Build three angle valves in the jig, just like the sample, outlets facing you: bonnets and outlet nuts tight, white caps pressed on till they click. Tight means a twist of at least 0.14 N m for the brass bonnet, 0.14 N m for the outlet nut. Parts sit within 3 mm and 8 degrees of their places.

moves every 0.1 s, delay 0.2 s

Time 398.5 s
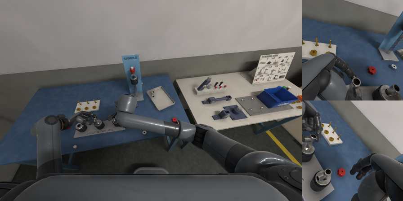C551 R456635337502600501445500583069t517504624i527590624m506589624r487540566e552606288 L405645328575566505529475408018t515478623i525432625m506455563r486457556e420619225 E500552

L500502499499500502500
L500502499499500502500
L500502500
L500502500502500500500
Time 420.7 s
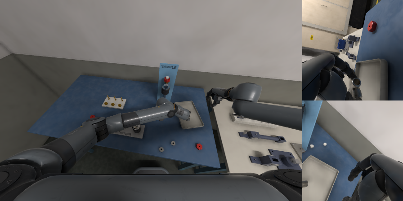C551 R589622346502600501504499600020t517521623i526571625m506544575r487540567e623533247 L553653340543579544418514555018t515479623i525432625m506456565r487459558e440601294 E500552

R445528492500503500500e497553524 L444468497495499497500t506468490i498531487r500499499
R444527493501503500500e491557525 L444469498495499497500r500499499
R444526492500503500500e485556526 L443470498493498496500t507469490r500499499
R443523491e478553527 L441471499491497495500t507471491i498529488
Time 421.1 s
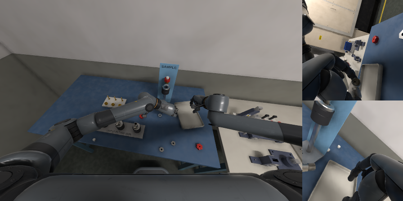C551 R565634343502600501509499600020t517521623i526571625m506544575r487540567e624553256 L528639339545580539418521553018t514478623i525433625m506455564r487458557e415598290 E500552

R441520491e473550526 L440474502488494494500t507473492i498527489
R440517491500498500500e469545525 L440476505484491492500t507474493i498526490
R439512490500495500500e466537525 L440481508480489490500t507475493i498524491
R439506489501493500500e465530525 L441485510476486489500t506476494
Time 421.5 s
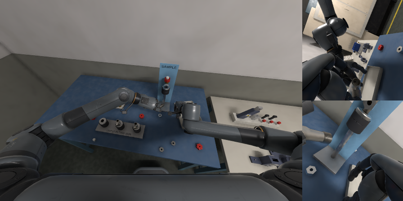C551 R539644340502600501511499599020t517521623i526571625m506544575r487540567e615577268 L503627339549582531416535542018t514479623i525433625m506455564r486457556e395590281 E500552

R440497488501490500500e466523524 L444491514471482488500i498523492
R441490487500487500500e467515524 L448497517467480488500t505477494
R444481488499483500500e470506525 L453503517464478489500
R447473488500480500500e472500526 L455507516463478492500
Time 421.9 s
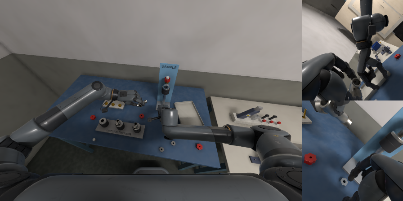C551 R512646335502600501498499600020t517521623i526571625m506544575r487540567e600591279 L478621343557581512418557503019t515479623i525433625m506455564r486457556e384586269 E500552

R449468487500479501500e473495526 L455508512463478494500
R450467487499479501500e471492526 L454508507463477496500t505476493
R448470486500482500500e465494525 L452509500464478499500
R448478487500488500500e458497522 L450510495466478501500
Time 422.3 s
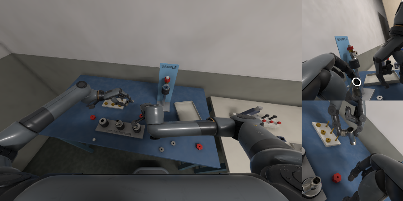C551 R488634330502600501469500595020t517521623i526571625m506544575r487540567e587592290 L458624348567574489434551445019t515479623i525433625m506455564r486457556e380582263 E500552

R456496490500500501500 L449510489468478503500t506474493i498525491
R466513493500512501500 L449511483469479505500
R478519496500516501500 L449511479470480506500
R488517498500513500500 L451512477471481506500
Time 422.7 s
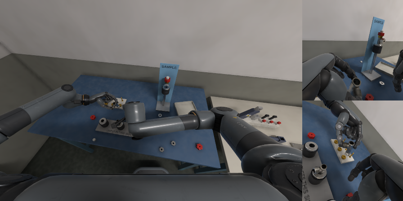C551 R468629326502600501461500592020t517521623i526571625m506544575r487540567e570591299 L436628345571566476459511409018t515479623i525432625m506455564r486457556e373568257 E500552

R495510499500507500500 L457513480475484506500
L466516485480488506500
L481520492489493504500
L495521498496498501500
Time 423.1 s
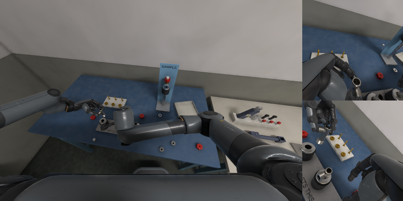C551 R462635325502600501476500597020t517521623i526571625m506544575r487540567e558596298 L416634336573561470486471405018t516479623i525432625m506455564r486457556e370553252 E500552

R501500500 L501513499
hold
L500499500
hold
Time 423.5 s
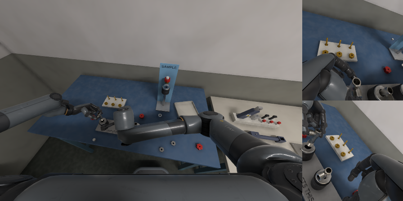C551 R463635325502600501475500597020t517521623i526571625m506544575r487540567e559596297 L413641334573560468490464407018t516479623i525432625m506455564r486457556e370555252 E500552

L500500500501499501500
L500503499501497503500
L500506497501495505500
L500506498501496504500
